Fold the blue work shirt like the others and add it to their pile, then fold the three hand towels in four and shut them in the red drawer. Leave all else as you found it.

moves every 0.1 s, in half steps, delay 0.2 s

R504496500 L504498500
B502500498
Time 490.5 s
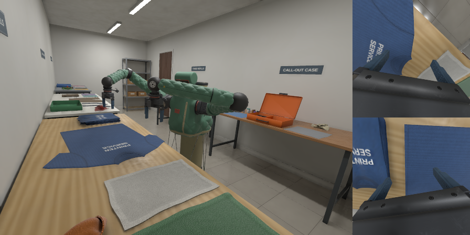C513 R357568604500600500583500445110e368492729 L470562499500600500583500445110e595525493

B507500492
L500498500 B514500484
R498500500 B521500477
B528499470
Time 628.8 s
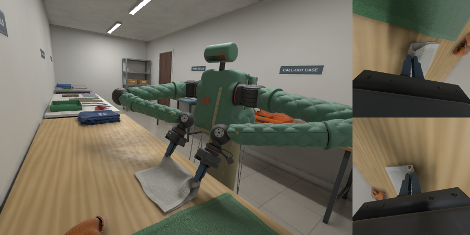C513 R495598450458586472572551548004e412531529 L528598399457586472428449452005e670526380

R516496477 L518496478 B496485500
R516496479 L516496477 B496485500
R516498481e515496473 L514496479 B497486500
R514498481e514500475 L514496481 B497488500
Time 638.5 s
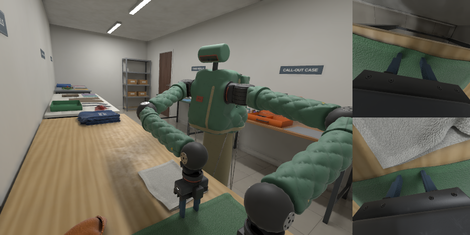C513 R520611372500600500585500553048e463545485 L551611321500600500415500447048e653524392

R500500502500500500493 L500502504500500500493
hold
hold
R500500502498500500493 L500502504500500500492
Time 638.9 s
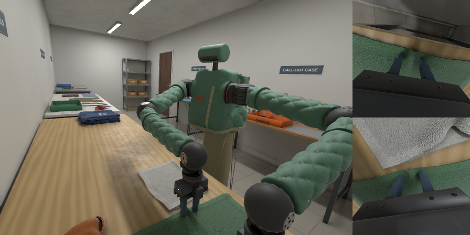C513 R519611372500600500585500553041e463545485 L551611321500600500415500447041e653524392

hold
hold
hold
R500500502500500500492 L502502504500500500493
hold
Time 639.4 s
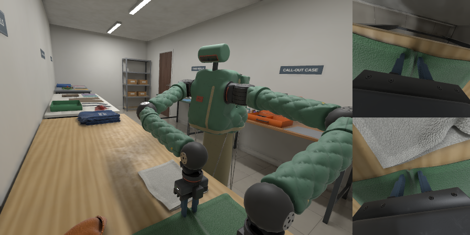C513 R519611372500600500585500553034e462545485 L551611321500600500415500447034e653524392

hold
L500502502
R500500504500500500493 L500502502500500500492
hold
hold
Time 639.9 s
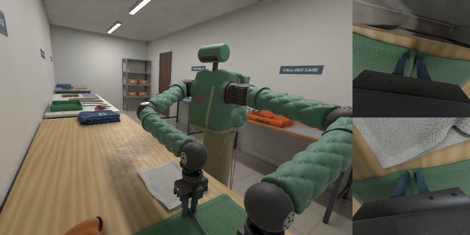C513 R519611372500600500585500553026e463545485 L551611321500600500415499447027e653524392

hold
R502500502500500500492 L502502504500500498492
hold
L500502504500500500493
R500500504
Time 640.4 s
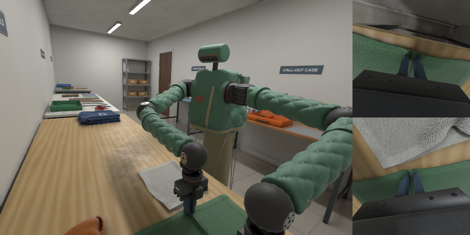C513 R519611372500600500585500553014e463545485 L551611321500600500415500447014e653524392

R500500504500500500493 L502502504
R500500502500500500493
hold
hold
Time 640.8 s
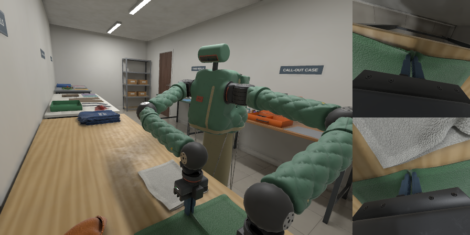C513 R519611372500600500585500553006e462545485 L551611321500600499415499447007e653524392

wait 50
R500494504 L502496504
R500484504 L502486504
R500468502500500500490 L500470504
R498450504 L498450504
